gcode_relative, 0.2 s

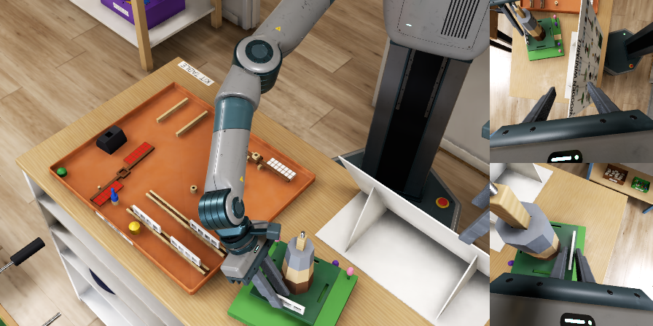R 830 -140 905, 5 51 -86, 99 -11 0, 20. L 660 169 1131, -2 -22 -98, -99 12 0, 80. Base. Camera 1408 9 2042, -60 -24 -77, -38 93 1

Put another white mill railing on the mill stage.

T1 G91 G1 X-0.7 Y-10.8 Z26.7
